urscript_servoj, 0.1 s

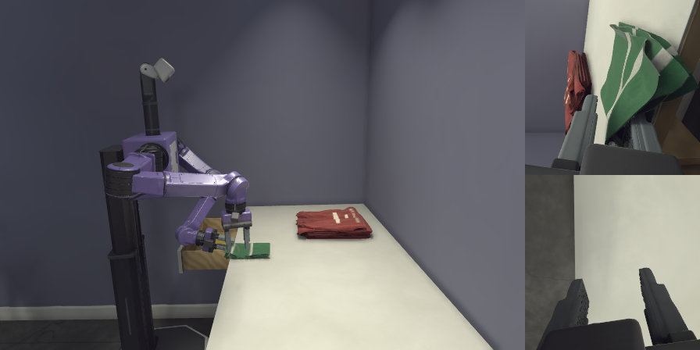R joints 86 99 84 117 -65 -97 -49, 376 -463 984, 0 0 -100, 99 12 0, 51. L joints 55 -10 48 87 -149 -129 82, 360 -104 839, 96 -14 -23, -23 3 -97, 30. Torso joints 836. Base. Camera 343 -1547 1456, 11 97 -21, 99 -12 -3
servoj([1.5048, 1.7282, 1.4584, 2.0380, -1.1293, -1.6907, -0.8610]) # right
rq_move(118) # right
servoj([0.9518, -0.1713, 0.8295, 1.5248, -2.6068, -2.2520, 1.4340]) # left
rq_move(175) # left
set_torso([0.836])
set_base([0.000, 0.000, 0.0000])

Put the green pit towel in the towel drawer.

servoj([0.9383, -0.1797, 0.8155, 1.5004, -2.6130, -2.2425, 1.4420]) # left
rq_move(202) # left
set_base([0.000, 0.000, -0.0001])
